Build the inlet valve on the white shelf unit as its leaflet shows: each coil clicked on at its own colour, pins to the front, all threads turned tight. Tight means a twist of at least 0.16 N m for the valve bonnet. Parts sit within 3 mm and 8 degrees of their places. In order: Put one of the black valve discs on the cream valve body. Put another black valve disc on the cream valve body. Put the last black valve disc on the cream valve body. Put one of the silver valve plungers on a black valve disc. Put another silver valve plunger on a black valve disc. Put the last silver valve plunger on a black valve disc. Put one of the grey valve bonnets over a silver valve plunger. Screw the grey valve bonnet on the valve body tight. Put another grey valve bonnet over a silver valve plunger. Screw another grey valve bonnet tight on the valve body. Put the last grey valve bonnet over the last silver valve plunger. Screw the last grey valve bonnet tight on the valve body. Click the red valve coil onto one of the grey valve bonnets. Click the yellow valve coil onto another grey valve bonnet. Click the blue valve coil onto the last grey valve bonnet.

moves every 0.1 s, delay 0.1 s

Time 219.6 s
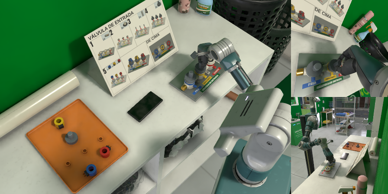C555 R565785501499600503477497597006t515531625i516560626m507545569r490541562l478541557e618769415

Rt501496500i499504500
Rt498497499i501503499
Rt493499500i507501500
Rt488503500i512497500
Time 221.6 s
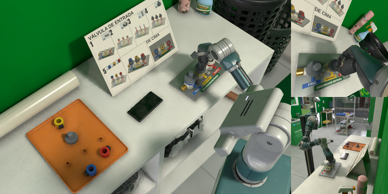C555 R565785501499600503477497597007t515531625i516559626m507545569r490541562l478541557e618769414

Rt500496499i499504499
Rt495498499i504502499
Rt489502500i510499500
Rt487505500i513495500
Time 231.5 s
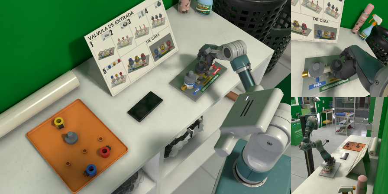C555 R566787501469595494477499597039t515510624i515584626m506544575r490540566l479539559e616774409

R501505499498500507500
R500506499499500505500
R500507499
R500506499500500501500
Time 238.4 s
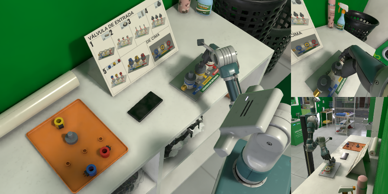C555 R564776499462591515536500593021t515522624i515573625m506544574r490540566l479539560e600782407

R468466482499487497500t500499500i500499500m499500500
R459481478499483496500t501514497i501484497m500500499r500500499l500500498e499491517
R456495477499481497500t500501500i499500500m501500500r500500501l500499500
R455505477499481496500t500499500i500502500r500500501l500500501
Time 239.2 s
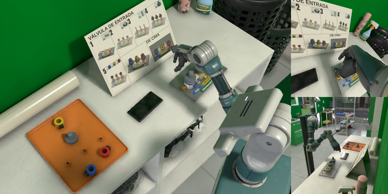C555 R530770481470595496488500599019t515523624i515571625m506543574r490540566l478539560e595778416

R455506476501481497500
R455506475501481497500
R455506476501481497500
R455506476501481497500
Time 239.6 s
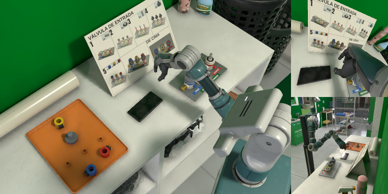C555 R511773471477597490462500592019t515523624i515571625m506543574r490540566l478539560e589777420

R455506476502481497500
R455506475502481497500
R455506475502481497500
R455506475503481498500
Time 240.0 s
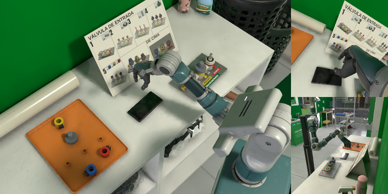C555 R493776462485598488438501578019t515523624i515571625m506543574r490540566l478539560e580775423

R455506475503481498500
R455506475503481498500
R455506475503481498500
R455506475503482499500
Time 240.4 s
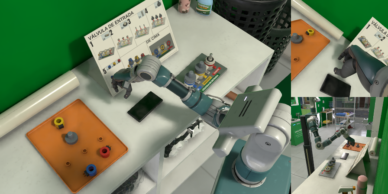C555 R474779452493599489419501558019t515523624i515571625m506543574r490540566l478539560e567772425

R455506475503482499500
R455506475504481499500
R455506475504481499500
R456506475504482500500
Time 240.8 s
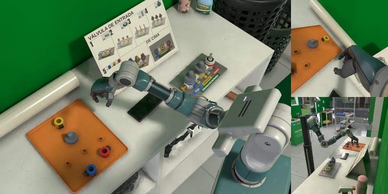C555 R456782442498600492406501535019t515523624i515571625m506543574r490540566l478539560e553769424

R458506476503483500500
R462505478503484500500
R466504481503485500500
R471504483503487501500
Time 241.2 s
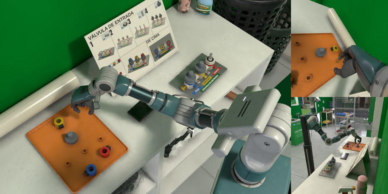C555 R439785433500600496401501512019t515523624i515571625m506543574r490540566l478539560e540764421

R475503485503490501500
R479503487502492501500
R483502489501493500500
R488501492501495500500
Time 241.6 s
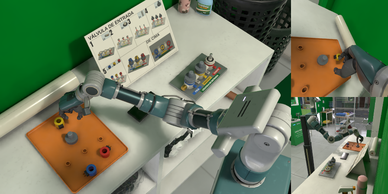C555 R430787428501600499400501498019t515523624i515571625m506543574r490540566l478539560e532761418

R493500494501497501500
R497500496501498501500
hold
hold
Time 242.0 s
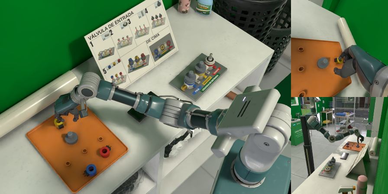C555 R428787427500600500400500495019t515523624i515571625m506543574r490540566l478539560e530760417

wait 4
R502500498
hold
hold
hold
R501502495
R501506491
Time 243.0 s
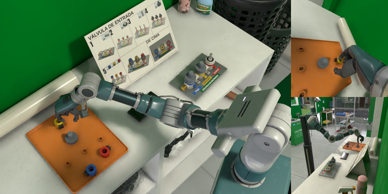C555 R428787427500600500400500495019t515523624i515571625m506543574r490540566l478539560e530760417

R502512486
R502515483
R502516483
R502514485
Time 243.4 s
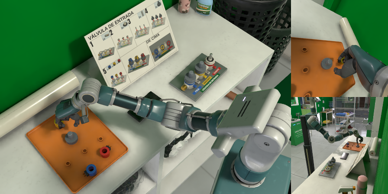C555 R429792422500600500400500495019t515523624i515571625m506543574r490540566l478539560e532764414

R501512488
R501511491
R501508494
R501505497
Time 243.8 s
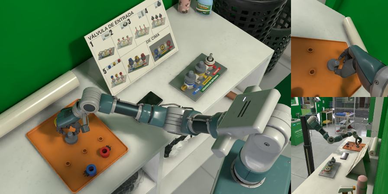C555 R429797418500600500400500495019t515523624i515571625m506543574r490540566l478539560e533766412

R501502498
hold
hold
hold
hold
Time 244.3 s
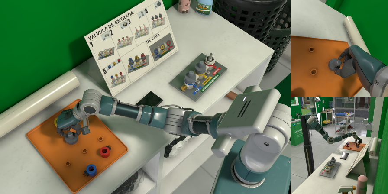C555 R429798417500600500400500495019t515523624i515571625m506543574r490540566l478539560e533767412

Rt500504500i500496500
hold
Rt500504500
Rt500503500i500496500
Rt500503500
Rt500503500i500496500
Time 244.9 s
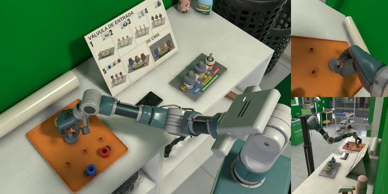C555 R429798417500600500400500495011t515528624i515565625m506543574r490540566l478539560e533767412

Rt500503500i500496500
Rt499503500i500496500
Rt499503500i500496500
Rt500501500i500498500
Rt501506498i501493498m500500498r500500498l501500498
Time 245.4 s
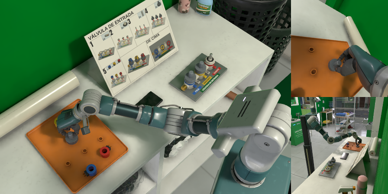C555 R429798417500600500400500495007t515530624i515562626m506543574r490540566l478539560e533767412

Rt502512497i502488496m500500497r500500497
R501497498t501513496i502487495m500500497r500500497l501500497
R501492498t501514496i502487496m500500497r500500497
R502483499i502487496m500500497r500500497l501500497
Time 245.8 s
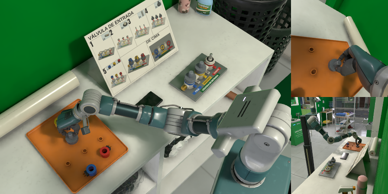C555 R429798417500600500400500495006t515531624i516560625m506544571r490540563l479539557e533767412

R504474501t502514496m500500497r500500497
R513468506500501500500m500500497r500500497l500500498
R524467514500504500500m500500497r500500497l500500498
R536474521500506500500
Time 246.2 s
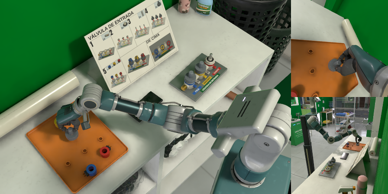C555 R432787419499600501400499496006t515532624i516560625m507544568r490540560l479539554e536765417

R544484526500507500500m500500497r500501498l500501498
R549492528500507499500
R550494529499508499500
R549494529499508499500m500501498r499501499l500501499
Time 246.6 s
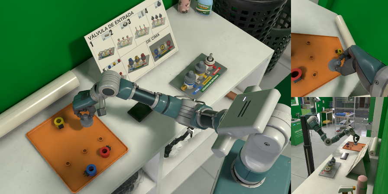C555 R450781431499600501400499507006t515532624i516560625m507544564r490541558l479540552e551768424

R549494530500508499500
R549494530500508499500
R549494529500508500500r500501499l500501499
R549494529500508500500e542499507
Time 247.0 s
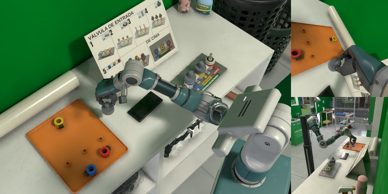C555 R470778444499600500402499518006t515532624i516560625m507545563r490542557l478541551e569768430

R549494529500508499500
R549494529500508499500
R549494529500508499500
R549494529500508500500
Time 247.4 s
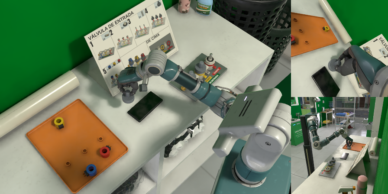C555 R491776457499600500405499530006t515532624i516560625m507545563r490542556l478542551e586766432

R549494529500508500500
R548494530500508499500
R548494530501508499500e527497493
R548494529501508499500
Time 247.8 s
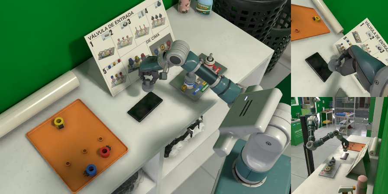C555 R511774470499600500409499541006t515532624i516560625m507545563r490542556l478542551e600764430

R549494529500508499500
R549494530500508500500
R549494530500509500500
R549494529500509499500
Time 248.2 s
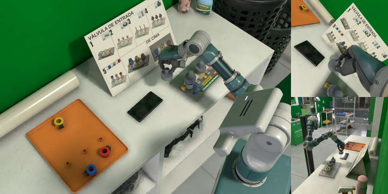C555 R531772483499600500414499551006t515532624i516560625m507545563r490542556l478542551e609764427

R549493529501508499500
R549493530501508499500
R549494530500508500500
R548494529500508500500
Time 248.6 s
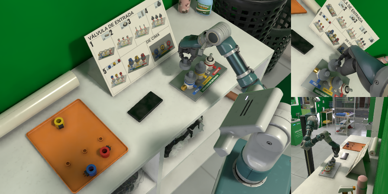C555 R551769496499600500421499561006t515532624i516560625m507545563r490542556l478542551e614762426

R546493528501508499500
R544493527501508499500
R540495524501507499500
R533501519500505500500
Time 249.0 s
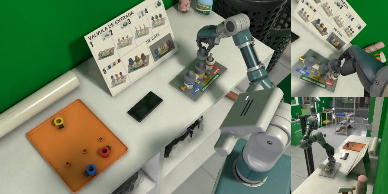C555 R570767508499600500428499569006t515532624i516560625m507545563r490542556l478542551e616759427

R524510514500504500500
R514517508
R506520503501501499500
R501517500
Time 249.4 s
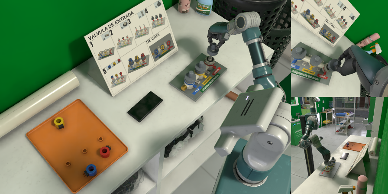C555 R579772514499600500431499573006t515532624i516560625m507545563r490542556l478542551e617759426

R500513499
R500507499
hold
Rt503514496r500501500
